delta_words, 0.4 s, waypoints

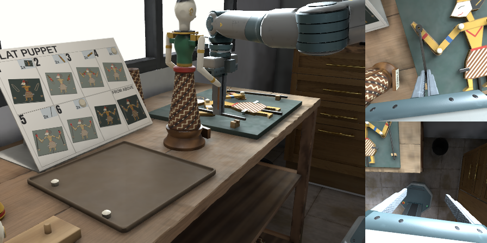R 644 79 1441, 0 100 0, 64 0 77, 128. L 111 309 1067, 0 100 0, 63 0 78, 7. Base. Camera 365, 0 31 95, 100 0 0

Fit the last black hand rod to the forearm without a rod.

R right 0 tipaway 0 L down 15 near 1 tipaway 0 close 7 B500500500
